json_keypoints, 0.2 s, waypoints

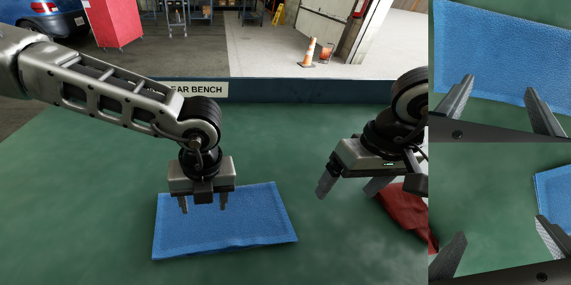R 341 -264 341, 0 1 -100, -6 100 1, 92. L 333 22 302, -1 0 -100, 10 -99 0, 68. Base. Head 0 41. Camera 124 0 662, 75 0 -66, 0 -100 0
{"right": {"points": [340.6, -265.1, 461.4, 343.9, -319.9, 340.8, 337.5, -208.0, 341.9]}, "left": {"points": [333.5, 21.2, 422.2, 337.3, -22.2, 302.0, 328.1, 65.3, 302.3]}, "base": [0.0, 0.0, 0.000], "head": [-0.001, 0.723]}

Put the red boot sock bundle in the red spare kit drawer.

{"right": {"points": [350.5, -333.9, 471.4, 352.1, -394.5, 351.4, 349.2, -273.4, 351.4]}, "left": {"points": [343.4, 1.3, 422.2, 347.2, -42.2, 302.0, 338.1, 45.3, 302.3]}, "head": [-0.003, 0.725]}
